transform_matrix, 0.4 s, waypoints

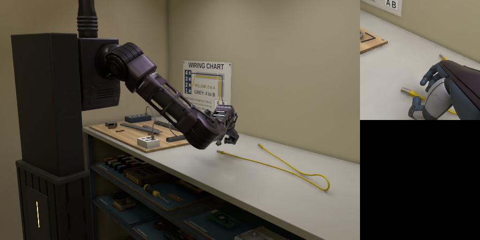R 540 -194 895, 3 42 -91, 100 -7 0, 13, tips 14 22 90, 14 58 91, 5 36 62, -8 34 55, -18 33 50. Base. Camera -640 -1015 1287, 73 65 -20, 67 -75 0
matrix: 0.066 0.997 0.027 0.540 0.903 -0.071 0.423 -0.194 0.424 -0.004 -0.906 0.895; gripper: 0.013; thumb: 0.014 0.022 0.090; index: 0.014 0.058 0.091; middle: 0.005 0.036 0.062; ring: -0.008 0.034 0.055; little: -0.018 0.033 0.050
base: 0.000 0.000 0.000

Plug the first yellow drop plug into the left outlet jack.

matrix: 0.000 1.000 -0.004 0.560 0.916 0.001 0.402 -0.181 0.402 -0.003 -0.916 0.852; thumb: 0.014 0.021 0.090
